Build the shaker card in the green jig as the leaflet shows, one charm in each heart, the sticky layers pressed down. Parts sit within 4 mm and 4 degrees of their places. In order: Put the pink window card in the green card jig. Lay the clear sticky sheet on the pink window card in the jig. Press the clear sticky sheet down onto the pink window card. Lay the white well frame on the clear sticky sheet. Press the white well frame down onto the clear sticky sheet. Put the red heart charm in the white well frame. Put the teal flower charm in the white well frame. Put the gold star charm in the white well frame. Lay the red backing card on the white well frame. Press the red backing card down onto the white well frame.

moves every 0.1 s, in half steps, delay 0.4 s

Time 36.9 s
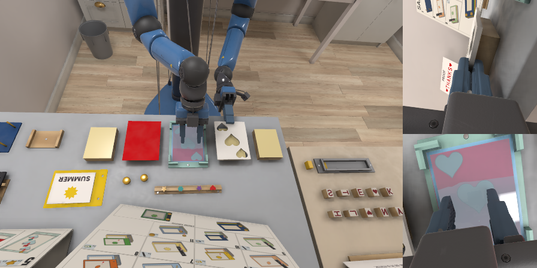C560 R505645325502592461400501495042e462611413 L538642340505499400499600499005e554617472

R500502500 L500502496
R497488501
R482486499
R471496498
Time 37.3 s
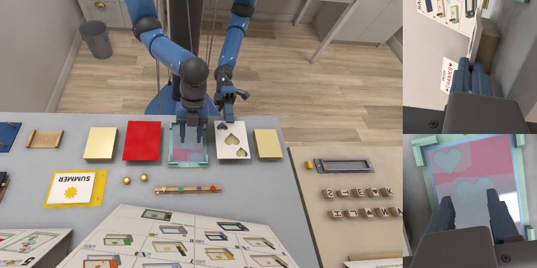C560 R505646324502592460400500495042e462611413 L538642341505499400499600499005e555616472

R479508500
R492512498
R499516497
R502516496
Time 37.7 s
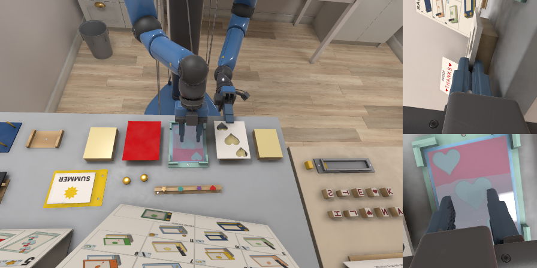C560 R502645325502592461400500495042e460611414 L538642341505499400499600499005e555617472

R501516498
R501514498
R501502498
R504488505
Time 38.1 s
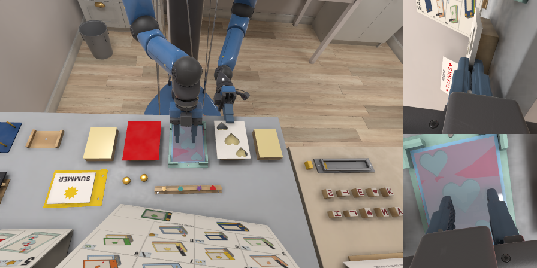C560 R500646324502592461400500495042e460611414 L538642341505499400499600499005e555616472

R526486532
R545496556502500501500
R533506540
R510510515
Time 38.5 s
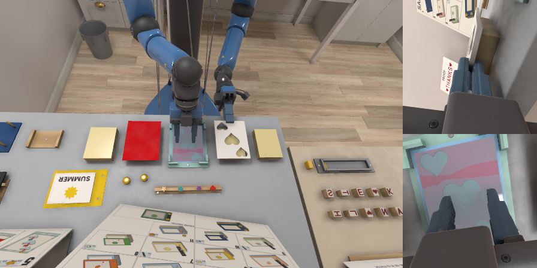C560 R500646324502592461400500495042e460612414 L538642341505499400499600499005e555617472

R502516501
R500516496
R500514496
R500512496
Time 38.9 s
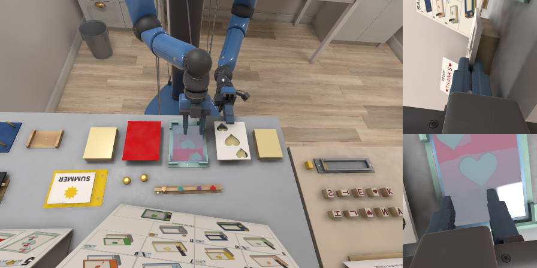C560 R507646332502592462400500495042e461613418 L538642340505499400499600499005e555617472

R499500497
R493488501
R463486510501500498500
R435494520
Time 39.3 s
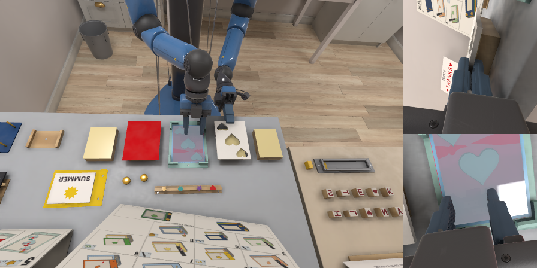C560 R507646333502592462400500495042e461612418 L538642340505499400499600499005e554617472

R451504515
R484512505502500501500
R499516497502500501500
R502516496
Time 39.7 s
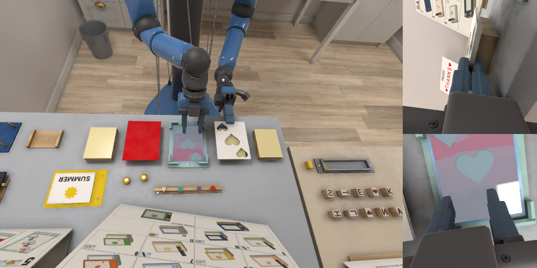C560 R502645334502593463400500495042e457614421 L538642340505499400499600499005e555617472

R499514497
R499514497
hold
hold
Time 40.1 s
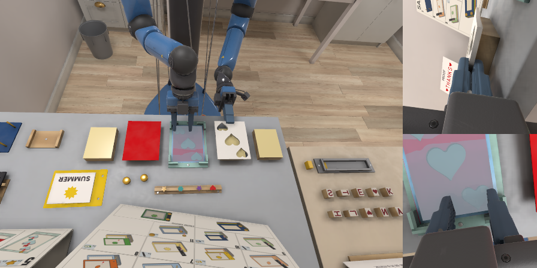C560 R497647335502593463400500495042e456615422 L538642340505499400499600499005e554616472

R501498498
R500482500 L498498499
R497462496 L498480499
R493452492 L493460501
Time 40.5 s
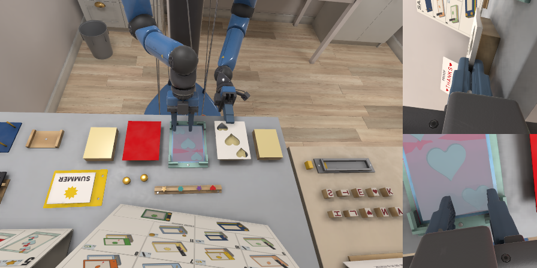C560 R497647335502593463400500495042e456615422 L538642340505499400499600499005e554617472

R475458471498500499500 L462460498
R454468446497500501500 L429470496
R445480434497500501500 L408484494
R443488429496500500500 L401496494
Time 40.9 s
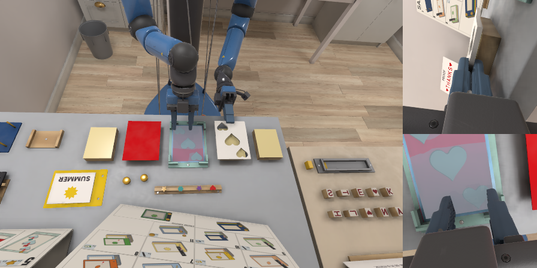C560 R497641335502593463400501495042e457614420 L538639340505499400499600499005e555616473

R444492431 L401500494
R447492438497500501500 L405500494
R461492454 L427500497
R475494471498500499500 L451498499
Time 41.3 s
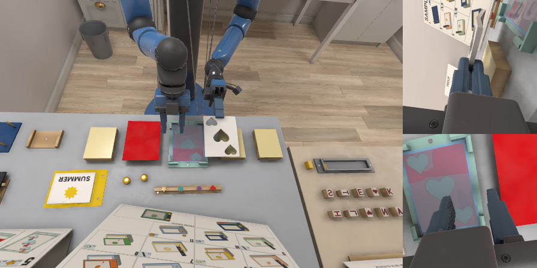C560 R487635323502592461400500495042e456611412 L522634339505499400499600499005e557618464

R489496487 L478498499
hold
hold
R500500500
